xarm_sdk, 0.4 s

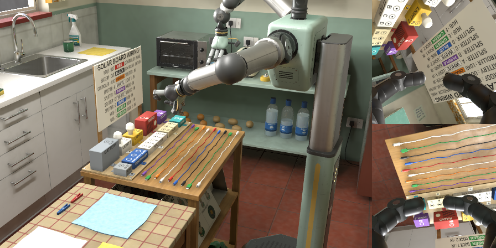R 408 -34 402, 0 0 -100, 0 100 0, 20, tips 0 -20 129, 23 103 129, 0 18 131, -23 103 129. L 537 290 307, 79 -31 -53, 58 65 49, 20, tips 0 20 129, 23 -103 129, 0 -18 131, -23 -103 129. Base. Camera -406 1880 947, 43 -82 -37, -89 -46 1
right.set_servo_cartesian([407.8, -33.9, 402.4, -179.9, -0.2, 180.0])
right.set_gripper_position(137)
right.move_thumb(0.0, -20.2, 128.7)
right.move_index(23.0, 102.7, 129.0)
right.move_middle(0.0, 17.9, 130.6)
right.move_ring(-23.0, 102.7, 129.0)
left.set_servo_cartesian([537.4, 290.1, 307.1, 137.2, 43.9, 105.3])
left.set_gripper_position(133)
left.move_thumb(0.0, 19.8, 129.1)
left.move_index(23.0, -103.1, 128.7)
left.move_middle(0.0, -17.7, 130.7)
left.move_ring(-23.0, -103.0, 128.7)
base.move(0.0, 0.0, 0.0)

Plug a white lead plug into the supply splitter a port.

right.set_servo_cartesian([407.8, -34.0, 402.4, -179.9, -0.1, 180.0])
right.move_thumb(0.0, -20.0, 128.6)
right.move_middle(0.0, 17.3, 129.9)
left.set_servo_cartesian([522.1, 319.8, 283.6, 206.2, 60.2, 207.4])
left.move_thumb(0.0, 19.6, 129.1)
left.move_index(23.0, -102.4, 128.9)
left.move_middle(0.0, -18.2, 130.8)
left.move_ring(-23.0, -102.4, 128.9)
